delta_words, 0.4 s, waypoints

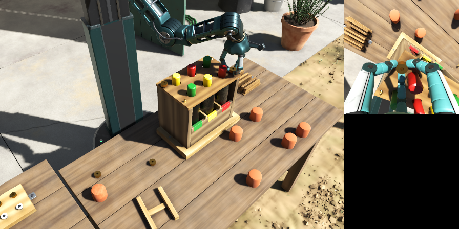R 252 746 987, 0 100 0, -71 0 -70, 23, tips 0 -20 151, 17 10 151, -17 10 151. Base. Camera 1037, 0 72 70, 100 0 0

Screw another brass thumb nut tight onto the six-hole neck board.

R up 1 cw 42 close 15t500502499i496498498m504498498 B500500500
